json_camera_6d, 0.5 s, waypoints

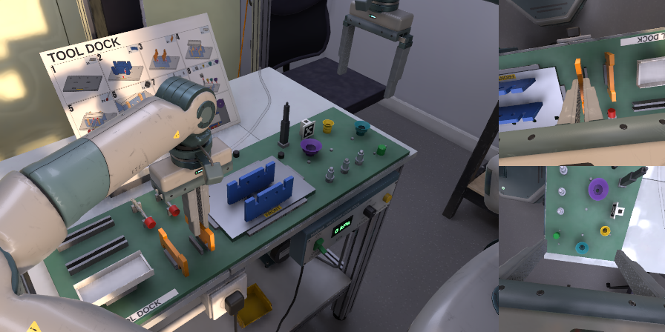R 270 -201 912, -2 76 65, -61 -52 60, 128. L -94 110 726, -1 76 65, -79 39 -47, 7. Base. Camera 1485, 2 -76 -65
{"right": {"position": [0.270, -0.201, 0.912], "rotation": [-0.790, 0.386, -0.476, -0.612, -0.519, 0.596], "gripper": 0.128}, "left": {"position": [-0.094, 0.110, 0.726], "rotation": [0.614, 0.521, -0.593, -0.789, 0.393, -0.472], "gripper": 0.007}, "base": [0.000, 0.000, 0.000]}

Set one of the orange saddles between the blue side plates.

{"right": {"position": [0.270, -0.201, 0.912], "rotation": [-0.790, 0.386, -0.476, -0.612, -0.519, 0.596], "gripper": 0.128}, "left": {"position": [-0.016, 0.021, 0.745], "rotation": [0.614, 0.522, -0.592, -0.789, 0.392, -0.473], "gripper": 0.000}, "base": [0.000, 0.000, 0.000]}
